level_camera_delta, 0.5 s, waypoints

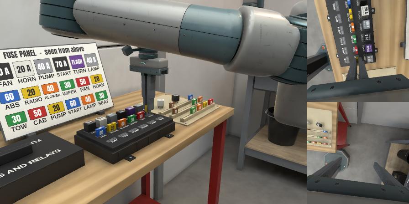R 451 57 1205, 0 100 0, 65 0 76, 128. L -15 274 804, 0 100 0, -77 0 63, 7. Base. Camera 1212, 0 31 95, 100 -1 0

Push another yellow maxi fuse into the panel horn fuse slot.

R500500500500500500500 L500527500500500500493 B500500500
